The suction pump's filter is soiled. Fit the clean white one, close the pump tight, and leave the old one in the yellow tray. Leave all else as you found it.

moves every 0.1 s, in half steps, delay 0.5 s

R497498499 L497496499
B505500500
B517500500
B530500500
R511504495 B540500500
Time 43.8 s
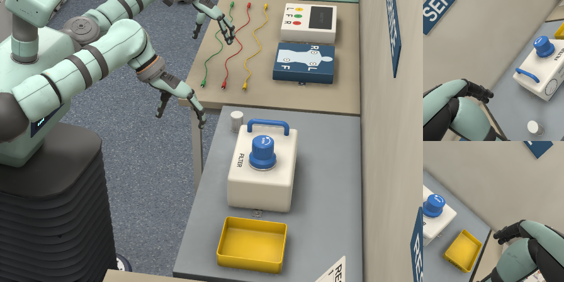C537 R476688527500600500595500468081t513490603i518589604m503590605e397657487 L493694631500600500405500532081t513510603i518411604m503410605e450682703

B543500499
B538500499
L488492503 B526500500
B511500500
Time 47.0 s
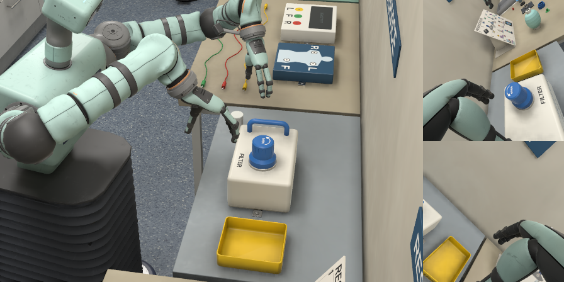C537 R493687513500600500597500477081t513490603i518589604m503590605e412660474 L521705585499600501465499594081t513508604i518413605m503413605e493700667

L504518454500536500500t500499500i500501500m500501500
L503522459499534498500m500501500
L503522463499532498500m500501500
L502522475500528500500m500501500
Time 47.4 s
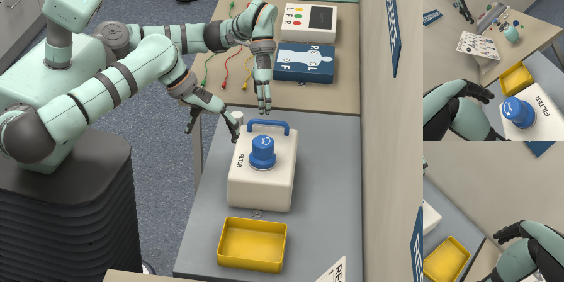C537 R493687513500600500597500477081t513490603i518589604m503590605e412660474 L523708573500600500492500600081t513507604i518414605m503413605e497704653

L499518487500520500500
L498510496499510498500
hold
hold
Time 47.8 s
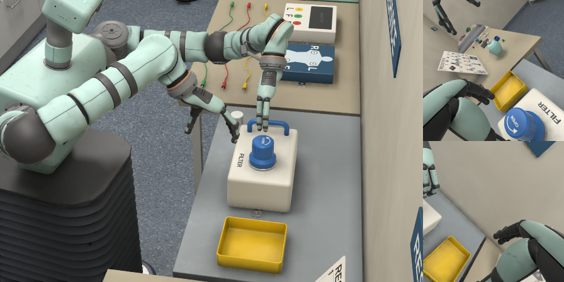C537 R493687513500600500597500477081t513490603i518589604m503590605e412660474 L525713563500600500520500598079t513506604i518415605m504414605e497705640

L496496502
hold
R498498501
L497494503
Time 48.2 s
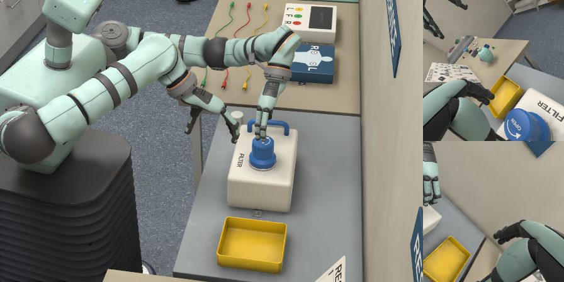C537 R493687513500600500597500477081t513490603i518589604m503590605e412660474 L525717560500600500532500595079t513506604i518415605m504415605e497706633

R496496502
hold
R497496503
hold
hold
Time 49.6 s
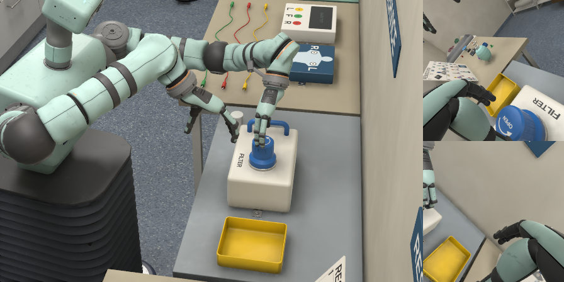C537 R493687513500600500597500477081t513490603i518589604m503590605e412660474 L524724560500600500532500595068t513499606i518421606m504418606e497711635

Lt502470493i500518497m500506498
Lt503466491i499522496m500510498
Lt503464490i499525495m500512498
L498496501500496500500i499526494m500513497
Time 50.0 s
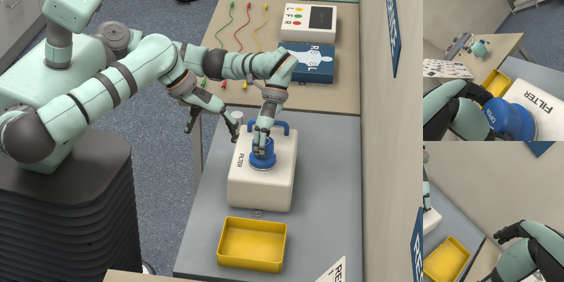C537 R493687513500600500597500477081t513490603i518589604m503590605e412660474 L524732560500600500532500595049t512492605i518430605m503431606e496717636

L498496501500470500500e496516511
L498498501500438500500t504467490i499524495m501511498
L499498503500412500500t506470492i499521496m501510498
L501498502500396500500t509474495i498517498m500508499
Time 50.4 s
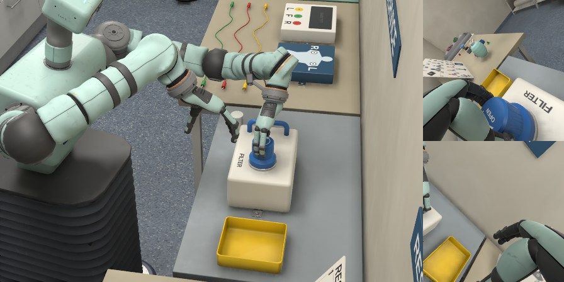C537 R493687513500600500597500477081t513490603i518589604m503590605e412660474 L524732561500600500532500595047t512489604i518430605m503430605e496717636

L501498502499390498500t510478496i498515498m499507499e504488523
L499498503499390498500t509480497i498514498
R498496501 L498498501500392500500t505481497i498514498m500506499
L498498501500392500500t503477496i498516498m501507499
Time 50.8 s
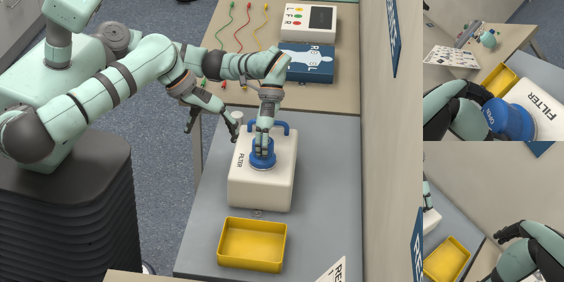C537 R493687513500600500597500477081t513490603i518589604m503590605e412660474 L524732560500600501501499600046t507489604i519431605m504430605e495719642

L498498501500390500500t502474494i499519497m501508499
L498500501502390499500t502470493i499521497m501509499
L497500499502392499500t502468492i499522496m501509498
L497500499502396499500t502475495i499517498m501507499e479394420
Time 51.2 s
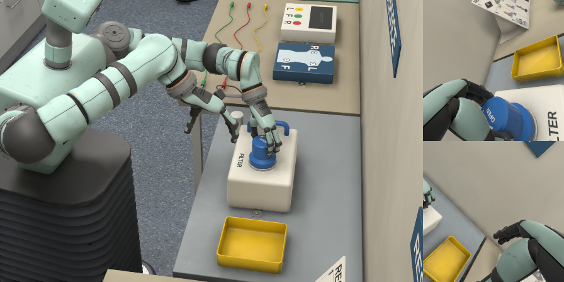C537 R493687513500600500597500477081t513490603i518589604m503590605e412660474 L524732560500600500434500575047t513490605i518430605m503431605e496716645

L498500501502406499500t501492500i500506500m500503500e466386421
L499500503502422499500t502501500i500499500m499500500e458406427
L499498503500456500500t502502500i500499500m500499500
L499496503500484500500t501502500i500498500m500498500
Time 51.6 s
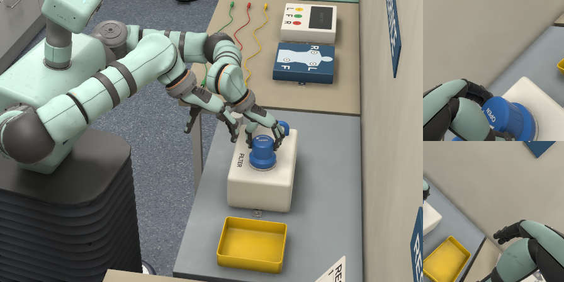C537 R493687513500600500597500477081t513490603i518589604m503590605e412660474 L524732560499600500400499491046t513490604i518430605m503431605e497698630

Lt501502500i500498500m500498500
Lt501506500i500495500m500495500
L497496503t500507500i500495500m500495500
Lt500505500i500497500
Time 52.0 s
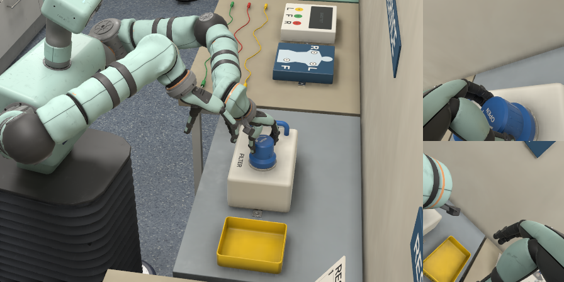C537 R493687513500600500597500477081t513490603i518589604m503590605e412660474 L524732560500600500423500437049t513491605i518429605m503430605e491680618

Lt499502500m501498500
L499496503500514500500t499500500e502500510
L499496503500538500500t499499500e510500531
L497498503498566501500
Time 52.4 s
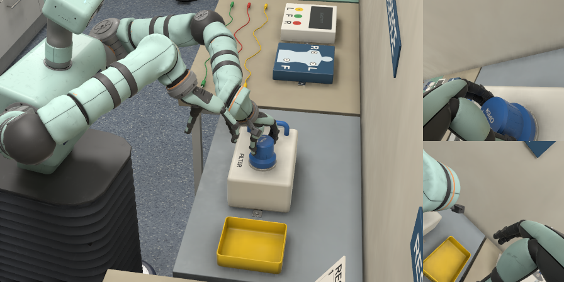C537 R493687513500600500597500477081t513490603i518589604m503590605e412660474 L524732560500600501427500431058t514496605i518425605m503426605e490678616

L497500503498590501500t500499500
L499498503498602501500e532570591
L500496504500606500500
L500496504500606500500
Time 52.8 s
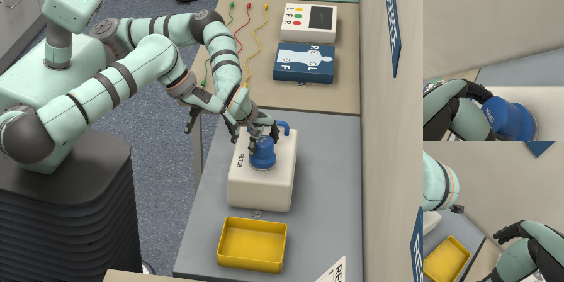C537 R493687513500600500597500477081t513490603i518589604m503590605e412660474 L524732560500600501424500435063t513499605i518423605m503424605e490678617

L498498501498606501500
L498498501498606501500
L499498503498606501500
L499498503498606501500
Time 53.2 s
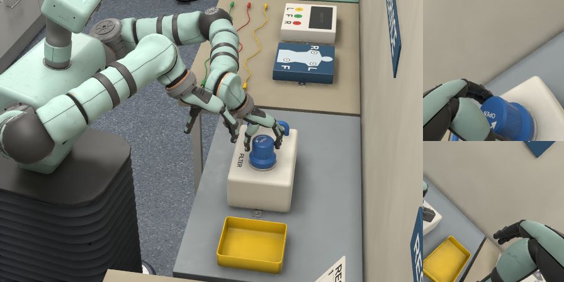C537 R493687513500600500597500477081t513490603i518589604m503590605e412660474 L524732560499600500400500493062t513498605i518423605m504424605e496686634

L500498500498606501500
L500498500501606502500
L498498501500606500500
L496498500498608501500
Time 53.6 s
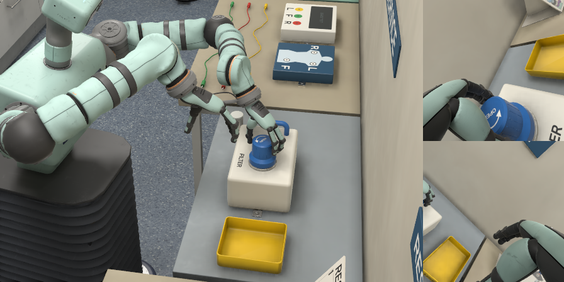C537 R493687513500600500597500477081t513490603i518589604m503590605e412660474 L524732560500600501434499575062t513498605i518423605m504424605e497701651

L496498500500608500500
L497496499499596498500t500495500i500505500m500506500
L497496499499576498500t500489500i500510500m500510500
L495496502502550499500t500492500i499505500m500503500
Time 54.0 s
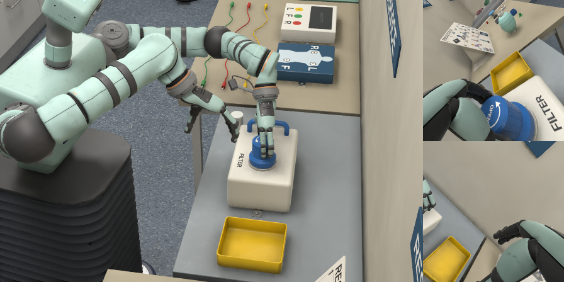C537 R493687513500600500597500477081t513490603i518589604m503590605e412660474 L525732561500600501509499600062t513498605i518423605m504424605e497707644

L495494502504522498500t500499500i500501500m500501500
Lt500494500i500504500m500502500
L495494504t501480498i500514499m500508499
L495494504501486497500t502467492i499522496m500512497
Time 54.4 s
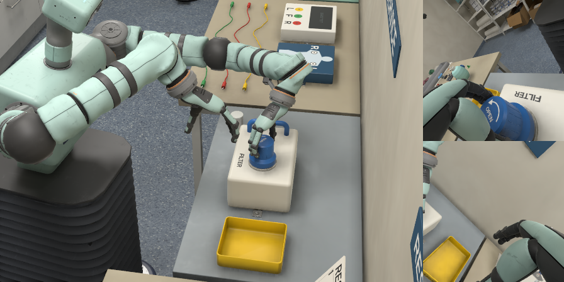C537 R493687513500600500597500477081t513490603i518589604m503590605e412660474 L525732560499600499570501571060t513497605i518424605m504425605e496704628

L495496504499462498500t503465490i499523495m500512497
L495496504500434500500t504464489i499524494m500513497
L497494503500410500500t504466491i499522496m500512498
L497496503500396500500t504470493i500520496m500510498
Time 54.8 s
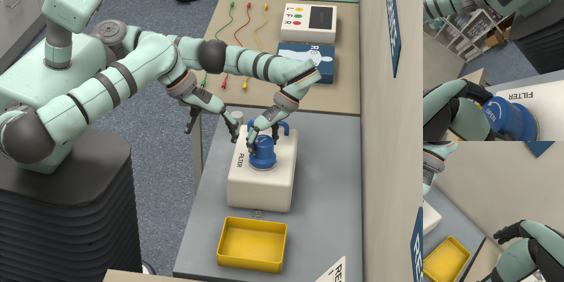C537 R493687513500600500597500477081t513490603i518589604m503590605e412660474 L524732560500600500585500553050t513492605i518430606m504430605e494701619

L497496503497392499500t504476496i500516498m500508499
L497496503497392499500t504482498i500512499m501506499
L496496502500394500500t504487498i499509499m501505499
L496496502500394500500t504491499i499507499m500504499
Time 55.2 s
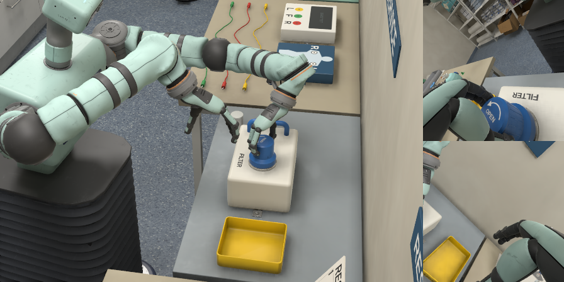C537 R493687513500600500597500477081t513490603i518589604m503590605e412660474 L524732560500600501559499581046t511490604i518431605m503432605e497706635

L495498502500392500500e501462493
L496498502500392500500t504485499i499511499m500507499
L496496502499392498500t504478497i499518498m501510499
L496496500499392498500t503474495i499520497m501511498
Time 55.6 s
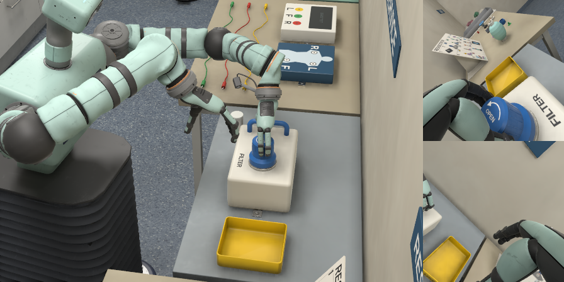C537 R493687513500600500597500477081t513490603i518589604m503590605e412660474 L524732560500600501481499598047t511490605i518430605m503431605e497703651

L496498500500390500500t503474494i500521497
L496498500502390499500i500520497
L498498501504392498500t503475495
L498498501502404499500t501487498i499510499m500505499
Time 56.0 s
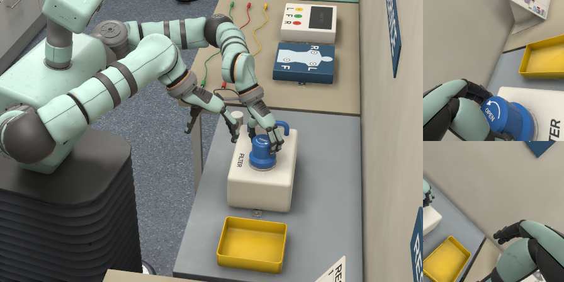C537 R493687513500600500597500477081t513490603i518589604m503590605e412660474 L524732560499600500422499562048t513490604i518429605m503431605e497696649

L498498501502422499500t500499500i499500500m499500500
L498496501502448499500t500501500i499499500m500499500
L498496501499476498500t500501500i500498500m500498500
Lt501501500i500498500m500498500
